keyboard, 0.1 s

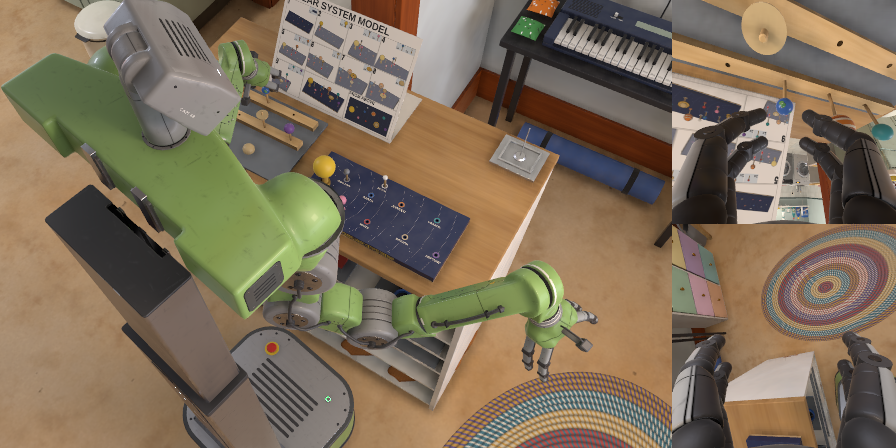R 398 1184 440, 42 91 -3, -68 29 -67, 126, tips 18 -74 147, 18 74 147, -18 74 147, -18 -74 147. L -243 1288 1248, 13 84 53, -97 0 24, 39, tips 18 27 146, 18 -27 147, -18 -27 146, -18 27 147. Base. Camera 2260, -3 85 52, 100 3 0

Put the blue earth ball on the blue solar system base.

L> d1 f7 w3 x1
